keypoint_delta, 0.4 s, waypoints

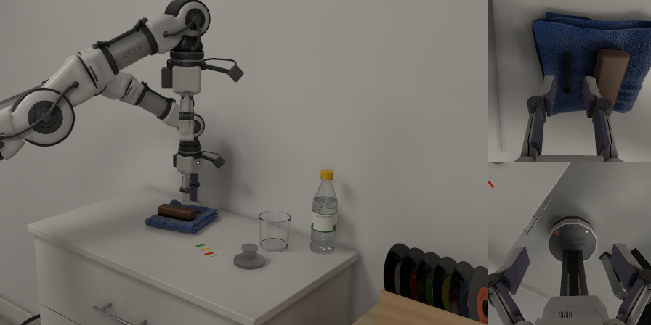R -103 288 1184, 0 100 0, 7 0 -100, 96. L -142 608 1721, 0 100 1, -42 0 -91, 34. Camera 672, 1 28 96, 100 -2 0

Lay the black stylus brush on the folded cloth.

R499500499501500500501500500 L471430440475500451520500549
